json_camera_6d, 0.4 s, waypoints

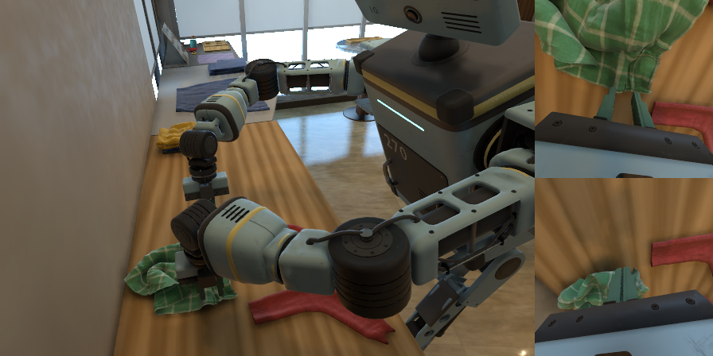R -149 110 885, 9 92 37, 97 -16 16, 2. L -122 247 717, 1 79 61, 97 -15 17, 28. Base. Camera 1445, -4 -84 -55
{"right": {"position": [-0.149, 0.110, 0.885], "rotation": [-0.208, -0.347, 0.914, 0.974, -0.162, 0.161], "gripper": 0.002}, "left": {"position": [-0.122, 0.247, 0.717], "rotation": [-0.229, -0.596, 0.770, 0.973, -0.152, 0.172], "gripper": 0.028}, "base": [0.000, 0.000, 0.000]}

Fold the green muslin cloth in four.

{"right": {"position": [-0.149, 0.110, 0.885], "rotation": [-0.208, -0.347, 0.915, 0.974, -0.162, 0.160], "gripper": 0.002}, "left": {"position": [-0.122, 0.243, 0.716], "rotation": [-0.229, -0.552, 0.802, 0.973, -0.155, 0.172], "gripper": 0.028}, "base": [0.000, 0.000, 0.000]}
